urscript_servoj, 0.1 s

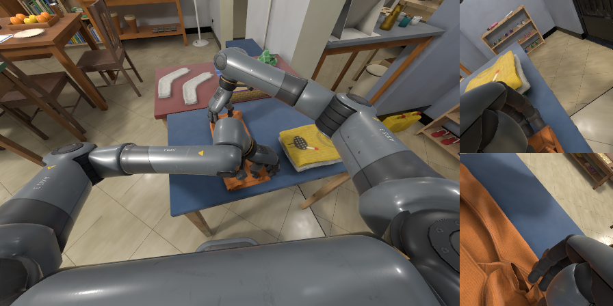R joints 71 33 -58 75 97 -86 -63, 603 -35 53, 10 -21 -97, -42 88 -23, 29, tips 17 24 124, 26 70 125, 6 70 125, -15 71 121. L joints 59 35 -73 127 56 -58 22, 350 -144 35, -6 -4 -100, -14 99 -3, 31, tips 17 -23 124, 26 -71 125, 6 -71 125, -15 -71 121. Torso joints 535. Camera 122 -7 499, 57 -6 -82, -10 -99 0
servoj([1.2469, 0.5844, -1.0069, 1.3164, 1.6914, -1.4994, -1.1008]) # right
rq_move(178) # right
set_thumb([0.017, 0.024, 0.124]) # right
set_index([0.026, 0.070, 0.125]) # right
set_middle([0.006, 0.070, 0.125]) # right
set_ring([-0.015, 0.071, 0.121]) # right
servoj([1.0291, 0.6095, -1.2680, 2.2184, 0.9837, -1.0050, 0.3815]) # left
rq_move(173) # left
set_thumb([0.017, -0.023, 0.124]) # left
set_index([0.026, -0.071, 0.125]) # left
set_middle([0.006, -0.071, 0.125]) # left
set_ring([-0.015, -0.071, 0.121]) # left
set_torso([0.535])

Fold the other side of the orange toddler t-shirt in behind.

servoj([1.2112, 0.5976, -0.9721, 1.3035, 1.7164, -1.4593, -1.0812]) # right
set_thumb([0.016, 0.024, 0.124]) # right
set_index([0.025, 0.070, 0.125]) # right
set_middle([0.006, 0.069, 0.125]) # right
servoj([1.0900, 0.5665, -1.2738, 2.1740, 1.0570, -1.0870, 0.3948]) # left
rq_move(172) # left
set_thumb([0.017, -0.022, 0.124]) # left
set_middle([0.006, -0.071, 0.124]) # left
